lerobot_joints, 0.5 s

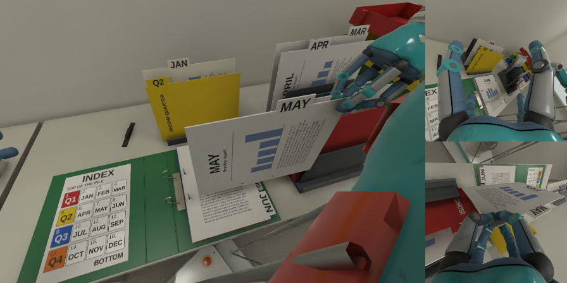R joints -46 49 24 135 86 -76 -15, 163 -380 1021, 18 52 -84, 91 23 34, 1, tips 0 -7 121, 7 0 123, 0 8 122, -7 0 122. L joints 23 43 -41 101 -63 30 -72, 450 90 1075, 31 -93 -18, 6 -17 98, 126, tips 0 73 123, 73 0 123, 0 -73 123, -73 0 123. Torso joints 627. Base. Head -40 52. Camera 133 -48 1214, 47 -40 -79, -64 -77 0
{"right_j1.pos": -46.3, "right_j2.pos": 48.6, "right_j3.pos": 24.0, "right_j4.pos": 135.0, "right_j5.pos": 85.8, "right_j6.pos": -76.3, "right_j7.pos": -14.5, "right_grip.pos": 1, "right_thumb_x.pos": 0.0, "right_thumb_y.pos": -6.6, "right_thumb_z.pos": 121.4, "right_index_x.pos": 6.8, "right_index_y.pos": 0.0, "right_index_z.pos": 122.8, "right_middle_x.pos": 0.0, "right_middle_y.pos": 8.0, "right_middle_z.pos": 122.1, "right_ring_x.pos": -6.6, "right_ring_y.pos": 0.0, "right_ring_z.pos": 122.2, "left_j1.pos": 23.0, "left_j2.pos": 43.2, "left_j3.pos": -40.7, "left_j4.pos": 101.5, "left_j5.pos": -63.1, "left_j6.pos": 29.7, "left_j7.pos": -72.0, "left_grip.pos": 100, "left_thumb_x.pos": 0.0, "left_thumb_y.pos": 72.7, "left_thumb_z.pos": 123.1, "left_index_x.pos": 72.8, "left_index_y.pos": 0.0, "left_index_z.pos": 123.1, "left_middle_x.pos": 0.0, "left_middle_y.pos": -72.8, "left_middle_z.pos": 123.1, "left_ring_x.pos": -72.8, "left_ring_y.pos": 0.0, "left_ring_z.pos": 123.1, "t1.pos": 627.1, "forward.pos": 0.0, "left.pos": 0.0, "turn_left.pos": 0.0, "pan.pos": -40.0, "tilt.pos": 51.9}

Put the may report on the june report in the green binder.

{"right_j1.pos": -41.4, "right_j2.pos": 44.3, "right_j3.pos": 18.5, "right_j4.pos": 136.7, "right_j5.pos": 88.6, "right_j6.pos": -73.2, "right_j7.pos": -1.9, "right_grip.pos": 0, "right_thumb_x.pos": 0.0, "right_thumb_y.pos": 19.4, "right_thumb_z.pos": 100.3, "right_index_x.pos": -32.2, "right_index_y.pos": 1.0, "right_index_z.pos": 77.8, "right_middle_x.pos": 0.0, "right_middle_y.pos": -30.2, "right_middle_z.pos": 83.3, "right_ring_x.pos": 31.4, "right_ring_y.pos": 1.0, "right_ring_z.pos": 81.2, "left_j1.pos": 22.9, "left_j2.pos": 43.2, "left_j3.pos": -40.7, "left_j4.pos": 101.5, "left_j5.pos": -63.1, "left_j6.pos": 29.7, "left_j7.pos": -72.0, "left_grip.pos": 100, "left_thumb_x.pos": 0.0, "left_thumb_y.pos": 72.7, "left_thumb_z.pos": 123.1, "left_index_x.pos": 72.8, "left_index_y.pos": 0.0, "left_index_z.pos": 123.1, "left_middle_x.pos": 0.0, "left_middle_y.pos": -72.8, "left_middle_z.pos": 123.1, "left_ring_x.pos": -72.8, "left_ring_y.pos": 0.0, "left_ring_z.pos": 123.1, "t1.pos": 627.1, "forward.pos": 0.0, "left.pos": 0.0, "turn_left.pos": 0.0, "pan.pos": -40.0, "tilt.pos": 51.9}
